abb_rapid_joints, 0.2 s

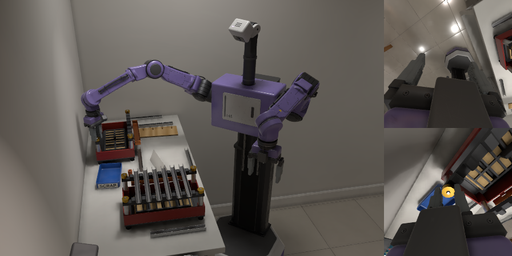R joints 136 38 -14 57 8 -82 83, 517 -604 1036, 0 1 -100, -100 2 0, 28. L joints 141 18 17 64 5 -97 36, 601 301 1162, 0 0 -100, 0 -100 0, 94. Torso joints 783. Base. Camera 1759 678 1975, -76 -45 -46, -50 86 -1
T_ROB_R: MoveAbsJ [135.6,38.0,-13.8,57.4,7.7,-82.2,83.2], vmax, fine, tool0;
T_ROB_R: g_MoveTo 27.8;
T_ROB_L: MoveAbsJ [140.9,17.9,16.8,64.1,4.9,-97.2,36.1], vmax, fine, tool0;
T_ROB_L: g_MoveTo 94.0;
Set_torso [782.6];
Set_base [0.0,0.0,0.0];

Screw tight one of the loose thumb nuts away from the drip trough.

T_ROB_R: MoveAbsJ [135.9,37.7,-14.2,58.1,7.3,-81.3,83.5], vmax, fine, tool0;
T_ROB_R: g_MoveTo 40.5;
Set_base [-0.1,0.0,0.0];
